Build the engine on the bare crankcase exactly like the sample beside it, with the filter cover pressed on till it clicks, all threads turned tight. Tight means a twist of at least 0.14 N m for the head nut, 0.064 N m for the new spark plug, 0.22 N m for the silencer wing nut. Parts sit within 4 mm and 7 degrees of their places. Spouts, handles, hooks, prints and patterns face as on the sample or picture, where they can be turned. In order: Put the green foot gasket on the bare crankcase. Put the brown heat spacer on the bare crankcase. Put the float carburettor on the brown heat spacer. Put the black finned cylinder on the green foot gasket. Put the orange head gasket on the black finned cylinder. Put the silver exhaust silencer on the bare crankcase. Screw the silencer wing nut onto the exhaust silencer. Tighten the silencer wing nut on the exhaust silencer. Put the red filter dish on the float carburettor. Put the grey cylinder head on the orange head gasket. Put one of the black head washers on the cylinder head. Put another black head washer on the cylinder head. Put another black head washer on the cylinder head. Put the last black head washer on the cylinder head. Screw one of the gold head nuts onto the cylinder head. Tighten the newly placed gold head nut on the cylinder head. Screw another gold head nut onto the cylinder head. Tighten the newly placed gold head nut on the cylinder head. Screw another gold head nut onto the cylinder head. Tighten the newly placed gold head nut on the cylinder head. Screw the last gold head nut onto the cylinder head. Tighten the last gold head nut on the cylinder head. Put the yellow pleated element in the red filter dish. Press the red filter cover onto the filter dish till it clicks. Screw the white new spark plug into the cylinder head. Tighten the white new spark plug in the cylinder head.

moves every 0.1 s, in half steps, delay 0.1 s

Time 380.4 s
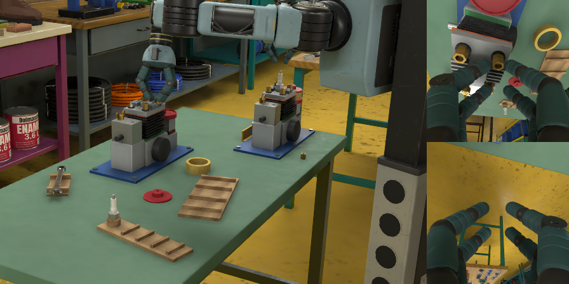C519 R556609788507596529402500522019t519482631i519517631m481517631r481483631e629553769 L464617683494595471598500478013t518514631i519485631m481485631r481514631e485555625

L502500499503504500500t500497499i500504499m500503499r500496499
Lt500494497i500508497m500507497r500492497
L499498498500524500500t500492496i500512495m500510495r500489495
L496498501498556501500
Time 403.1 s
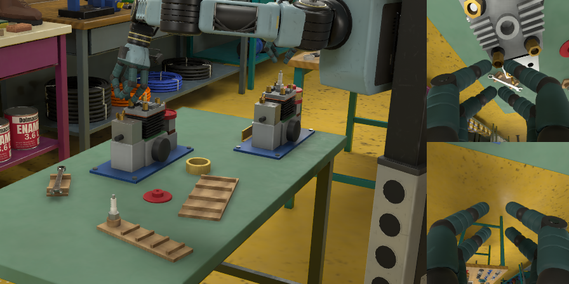C519 R556609788507596529402500522019t519482631i519517631m481517631r481483631e629552769 L446615676483596477581500441015t519515631i519484631m481490628r481509628e485553617

L520498493498352501500t500502500m500497502r500504502
L520498497500350500500m500495502r500505502e502506540
L523498501499350498500m500494503r500506503
L521498505500350500500m500495502r500505502
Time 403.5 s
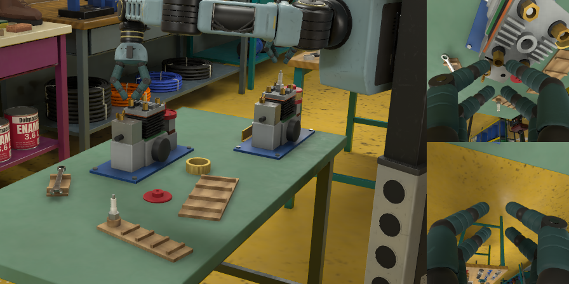C519 R556609788507596529402500522019t519482631i519517631m481517631r481483631e629552769 L449615675504596472599500512018t519517631i519483631m481487629r481512629e485554623

L519498509500352500500
L516498511500352500500m500498501
L512498513499350498500r500502500
L508498514499350498500m500499500
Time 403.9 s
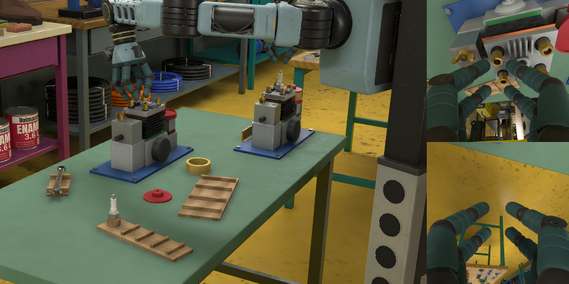C519 R556609788507596529402500522019t519482631i519517631m481517631r481483631e629552769 L453615677526596487546500589018t519517631i519483631m481483631r481516631e485556623

Re497502500 L505498516500350500500e500500456
L500498517500350500500
L497498517500350500500
L493498515500350500500
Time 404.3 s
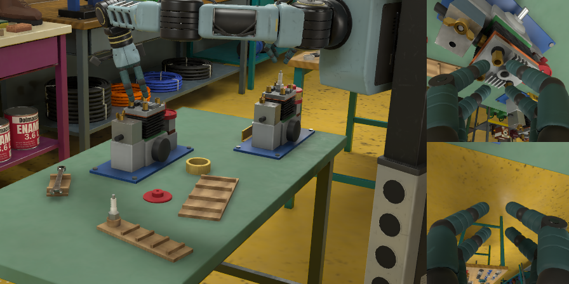C519 R556609788507596529402500522019t519482631i519517631m481517631r481483631e629552769 L453615681526596511462500592018t519517631i519483631m481483631r481518631e485556613

L490498513502350499500
L487498510502350499500
L486498505502350499500
L485498503502350499500e511486462
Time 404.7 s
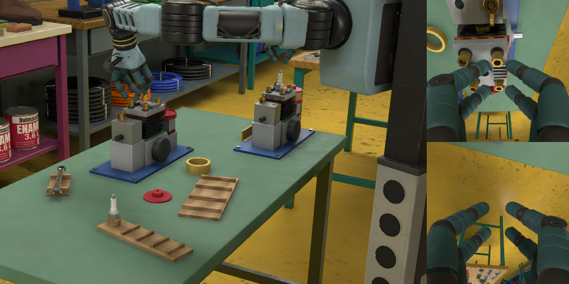C519 R556609788507596529403500522019t519482631i519517631m481517631r481483631e629552769 L450615683508596527405500530018t519517631i519483631m481483631r481518631e486556603

L486498501502350499500e508484474
L485498496502350499500e503490490
L488504491502348499500e500494503
L490510487500356500500e496494515
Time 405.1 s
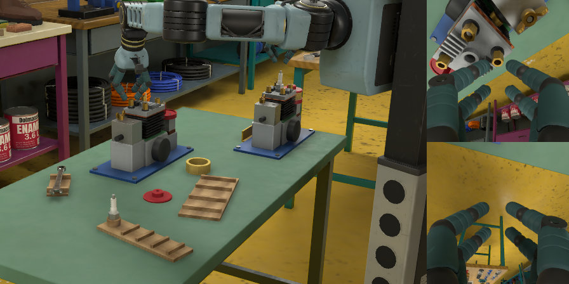C519 R556609788507596529402500522019t519482631i519517631m481517631r481483631e629553769 L447615683487596526410500456018t519517631i519483631m481483631r481518631e487554600

L496510491501398502500
L498504494501444502500
hold
hold
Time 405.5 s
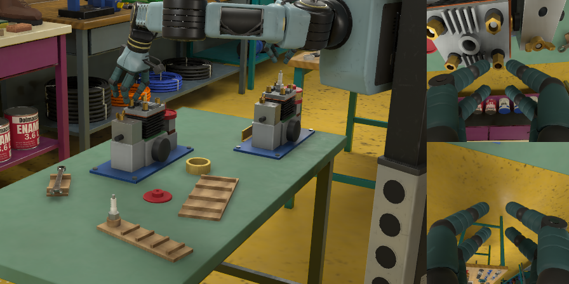C519 R556609788507596529402500522019t519482631i519517631m481517631r481483631e629552769 L445616681475596516447500415018t519517631i519483631m481483631r481518631e487553601

hold
hold
Lt500495500i500504500m500505500r500496500
L503500500500502500500
L503500500500504500500t500495500i500505500
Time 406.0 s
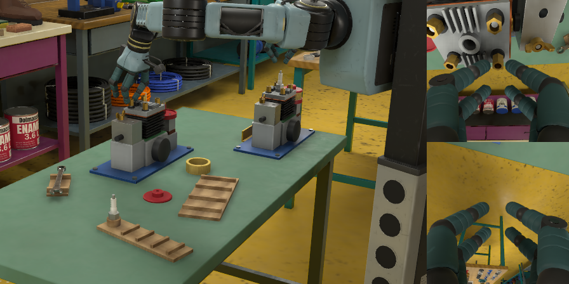C519 R556609788507596529402500522019t519482631i519517631m481517631r481483631e629552769 L445616681475596516448500415014t519515631i519484631m481485631r481516631e487553601

Lt500499500m500503500r500496500
L503498498500504500500t500497499i500503499m500503499r500498499
L504498499500512500500t500494497i500508497m500507497r500493497
L506498505500552500500t500491496i500512494m500511495r500490495
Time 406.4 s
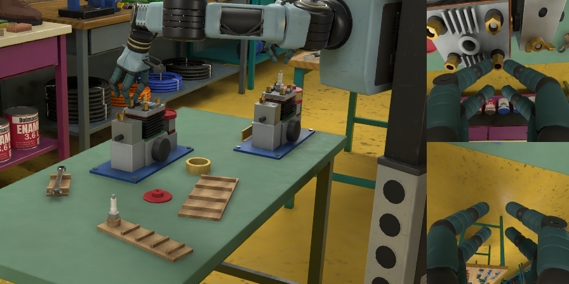C519 R556609788507596529402500522019t519482631i519517631m481517631r481483631e629552769 L445616681476596516446500416010t519513631i519487631m481489631r481512630e487553601

L510498510500598500500
L514498509500630500500t500491497i500512495m500507497r500493498
L518498507500644500500
L521498505501650502500
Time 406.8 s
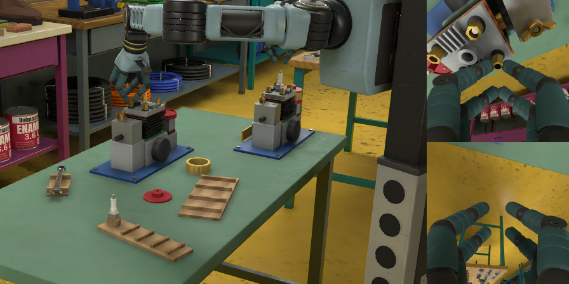C519 R556609788507595529402500522019t519482631i519517631m481517631r481483631e629552769 L447616683491596527406500466008t519512631i519488630m481494628r481507628e487555600

L521498502501652502500r500495498
L522498496503652500500e490506544
L521498492502652499500e488502558
L519498489500652500500
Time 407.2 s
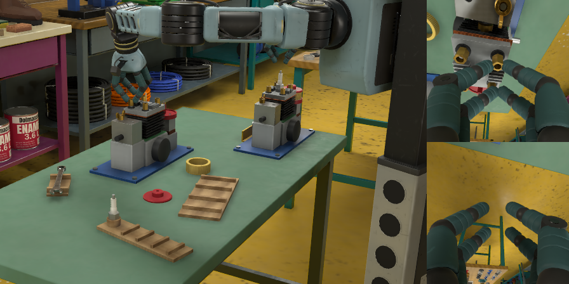C519 R556609788507595529402500522019t519482631i519517631m481517631r481483631e629552769 L451616683515596525414501550008t519512631i519488630m481494628r481507628e486556606

L517498485501652502500
L513498483501650502500
L510498480500650500500
L506498481500650500500
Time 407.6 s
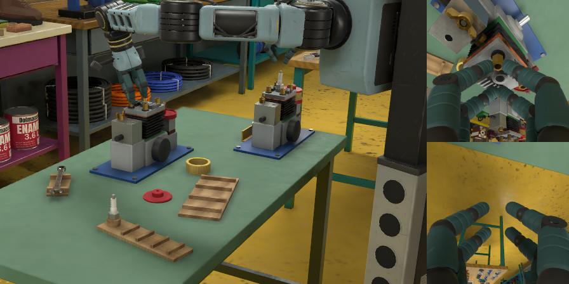C519 R556609788507596529402500522019t519482631i519517631m481517631r481483631e629552769 L453616680528596508472500596008t519512631i519488630m481494628r481507628e485557614

L502498479500652500500
L497498480500652500500
L494498482500652500500e503490535
L489498486500650500500e502486523
